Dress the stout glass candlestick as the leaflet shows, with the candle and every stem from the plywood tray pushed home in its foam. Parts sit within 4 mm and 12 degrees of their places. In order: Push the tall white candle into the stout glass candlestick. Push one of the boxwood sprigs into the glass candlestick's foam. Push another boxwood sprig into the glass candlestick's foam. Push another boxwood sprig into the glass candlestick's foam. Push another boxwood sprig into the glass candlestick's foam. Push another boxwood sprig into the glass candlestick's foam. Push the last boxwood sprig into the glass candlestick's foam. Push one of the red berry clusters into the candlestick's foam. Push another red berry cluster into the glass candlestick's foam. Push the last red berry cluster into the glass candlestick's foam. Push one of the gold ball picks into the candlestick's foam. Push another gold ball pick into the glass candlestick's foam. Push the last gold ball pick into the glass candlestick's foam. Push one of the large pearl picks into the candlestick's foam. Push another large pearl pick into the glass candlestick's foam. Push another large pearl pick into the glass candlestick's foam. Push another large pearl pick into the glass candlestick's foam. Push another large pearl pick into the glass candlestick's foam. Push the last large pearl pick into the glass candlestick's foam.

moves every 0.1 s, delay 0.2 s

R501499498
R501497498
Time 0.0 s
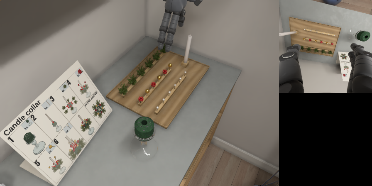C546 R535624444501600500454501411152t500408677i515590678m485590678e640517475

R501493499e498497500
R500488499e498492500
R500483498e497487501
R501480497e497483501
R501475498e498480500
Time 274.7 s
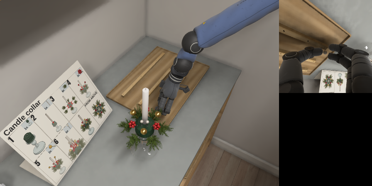C546 R527714423469595489493486401015t500481658i515518660m485518660e639563435

hold
hold
hold
Rt500505500i500495500m500495500
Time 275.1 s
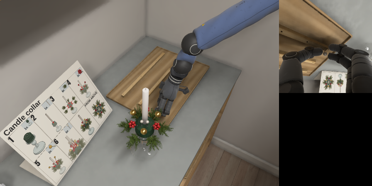C546 R526715423469595489493487401015t500481658i515518660m485518660e638564435

hold
Ri500495500m500495500
Rt500504500i500495500m500494500
Rt500498500i500495500m500499499
Ri500495500m500500499
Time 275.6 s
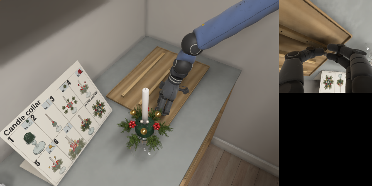C546 R526715423469595489493487401006t500485659i515513660m485514661e638564435

Rt500500499i500500499m500498499
Rt500504499i500500499m500497499
R501497499t500504499m500496499
R501495499
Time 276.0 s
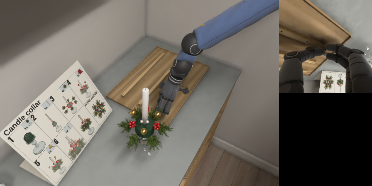C546 R526715423469595489493487401005t500484658i515509660m485513660e638564434

R500492499i500499500m500496498e498495501
R500488498e498493501
R500484498e504495500
R501481499e506495500
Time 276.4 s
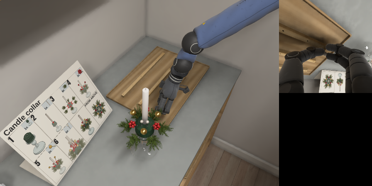C546 R526713423469594489493487401003t500486658i515510659m485512661e638563435

R501483498e503493501
R500486498e500494501
R499490499e501498500
hold
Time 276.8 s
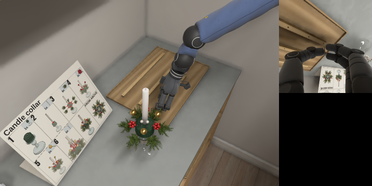C546 R526706423469594490493487401003t500486658i515509659m485512660e641559435

R501498499
hold
hold
R503489497
R506479495
